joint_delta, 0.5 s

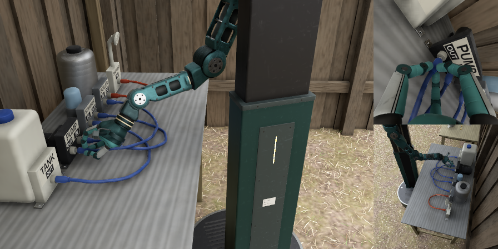R joints -99 19 61 23 -37 61, 28 571 51, 32 76 -56, 91 -8 41, 12, tips 0 -15 151, 9 5 148, -15 8 151. Torso joints 789. Base. Camera -1008 478 686, 85 -20 -49, -25 -97 -3

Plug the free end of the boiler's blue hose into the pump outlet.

R515543422535526453496t499523486i483487487m527477477 B500500500
